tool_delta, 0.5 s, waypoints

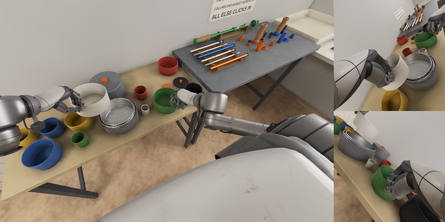R 42 568 430, -29 93 23, -72 -37 58, 0, tips 17 42 133, 25 58 135, 6 56 134, -12 58 131. L -352 444 327, 6 97 24, -33 25 -91, 0, tips 17 -43 134, 25 -59 135, 6 -56 134, -11 -59 131. Base. Camera 626, 0 82 57, 100 0 0

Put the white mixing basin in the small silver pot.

R500500500500501500500t499518493i498488495m500496498r500496499 L579480508497507519500t500482493i498511495m500504498r500503499 B500499500
